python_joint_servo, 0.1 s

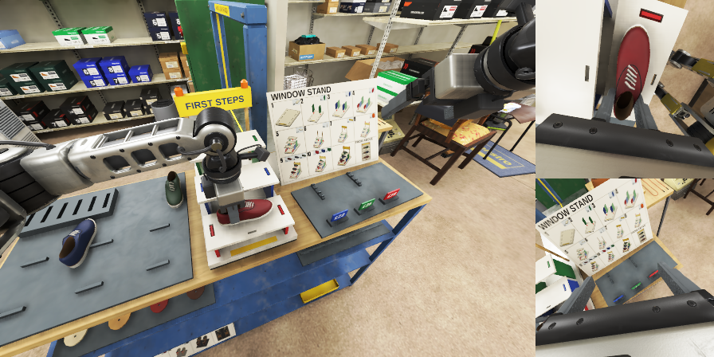R joints 106 72 -82 125 -106 81 54, 467 -281 1182, 68 1 -74, 0 -100 -1, 110. L joints 75 31 -79 110 -101 97 7, 391 85 974, 0 0 -100, -94 -35 0, 32. Torso joints 461. Base. Camera 122 0 1338, 72 0 -69, 1 -100 0
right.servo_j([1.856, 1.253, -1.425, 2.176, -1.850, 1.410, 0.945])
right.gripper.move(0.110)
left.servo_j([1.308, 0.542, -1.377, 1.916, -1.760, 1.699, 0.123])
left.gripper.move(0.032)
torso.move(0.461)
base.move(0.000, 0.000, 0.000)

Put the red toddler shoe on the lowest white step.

left.servo_j([1.305, 0.542, -1.377, 1.904, -1.751, 1.699, 0.113])
left.gripper.move(0.022)
